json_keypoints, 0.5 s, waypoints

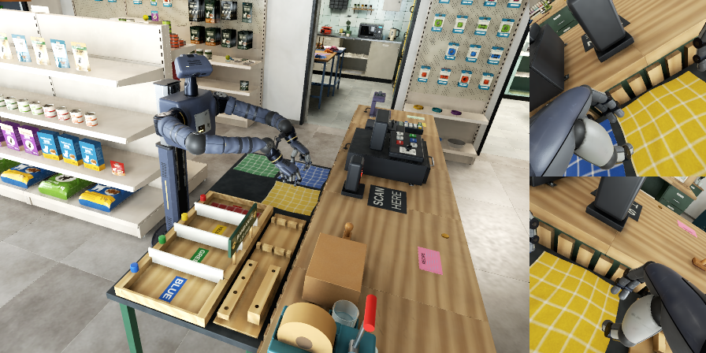R 679 -77 134, 2 19 -98, 99 11 4, 40, tips 15 19 124, 24 74 126, 6 74 125, -10 40 66, -21 39 59. L 657 90 133, 5 -18 -98, -99 -11 -3, 40, tips 15 -20 124, 23 -75 125, 6 -75 125, -10 -40 66, -21 -39 59. Base. Camera 1179 -1388 929, -38 79 -49, 88 46 5
{"right": {"points": [676.7, -100.5, 251.9, 648.7, -80.7, 133.0, 708.3, -74.3, 135.2], "thumb": [15.3, 19.1, 124.1], "index": [23.8, 74.0, 125.5], "middle": [6.3, 74.1, 125.4], "ring": [-9.8, 40.2, 66.1], "little": [-21.3, 38.7, 59.2]}, "left": {"points": [650.6, 111.3, 250.8, 626.7, 86.8, 131.9, 686.4, 93.2, 133.8], "thumb": [15.0, -19.6, 124.3], "index": [23.3, -74.7, 125.1], "middle": [6.3, -74.6, 125.3], "ring": [-9.6, -40.4, 65.9], "little": [-21.4, -38.9, 59.4]}, "base": [0.0, 0.0, 0.000]}

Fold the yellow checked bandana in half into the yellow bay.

{"right": {"points": [676.2, -106.7, 176.1, 648.4, -86.6, 57.3, 707.8, -80.8, 59.4], "thumb": [15.4, 19.0, 124.1], "middle": [6.3, 74.2, 125.4], "ring": [-9.9, 40.2, 65.5], "little": [-21.0, 38.8, 59.2]}, "left": {"points": [651.7, 105.3, 175.9, 627.6, 81.1, 57.0, 687.3, 86.9, 58.9], "thumb": [15.1, -19.5, 124.3], "index": [23.3, -74.8, 125.1], "middle": [6.3, -74.9, 125.3], "ring": [-9.6, -40.4, 66.1], "little": [-21.0, -39.3, 59.1]}, "base": [0.0, 0.0, 0.001]}
